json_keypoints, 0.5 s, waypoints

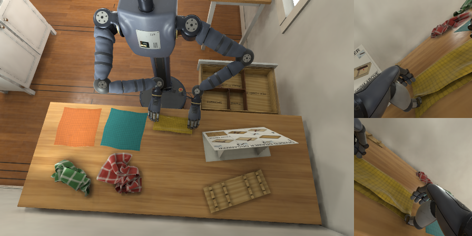R 459 55 171, 37 -3 -93, 93 -6 37, 43, tips 15 18 125, 21 76 126, 4 76 125, -13 77 121, -28 79 109. L 490 272 173, 37 -3 -93, -93 6 -37, 44, tips 15 -17 125, 21 -76 126, 4 -76 125, -12 -77 122, -28 -79 109. Base. Camera 788 196 1202, -30 -1 -95, -7 100 1
{"right": {"points": [414.4, 58.3, 282.8, 430.0, 57.1, 159.7, 488.5, 53.3, 183.3], "thumb": [14.7, 18.2, 124.6], "index": [21.2, 76.4, 125.6], "middle": [3.8, 76.4, 125.3], "ring": [-12.7, 76.8, 121.3], "little": [-27.6, 78.5, 108.9]}, "left": {"points": [445.5, 275.8, 284.3, 459.7, 274.4, 160.9, 519.5, 270.3, 184.7], "thumb": [14.9, -16.9, 124.6], "index": [20.7, -76.3, 125.6], "middle": [3.9, -76.3, 125.5], "ring": [-12.3, -76.7, 121.9], "little": [-27.9, -78.7, 109.4]}, "base": [0.0, 0.0, 0.000]}

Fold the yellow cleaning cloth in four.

{"right": {"points": [408.3, 57.8, 284.8, 423.4, 57.0, 161.5, 483.0, 53.0, 185.6], "thumb": [14.7, 16.8, 123.9], "index": [21.1, 76.4, 125.6], "middle": [3.6, 76.2, 125.3], "ring": [-12.8, 76.9, 121.3], "little": [-27.2, 78.0, 109.4]}, "left": {"points": [439.5, 275.6, 287.0, 453.8, 274.2, 163.6, 513.4, 270.1, 187.3], "thumb": [14.9, -17.0, 124.6], "index": [21.0, -76.6, 125.7], "middle": [3.7, -76.3, 125.5], "ring": [-12.4, -76.9, 122.0], "little": [-27.9, -78.8, 109.4]}}
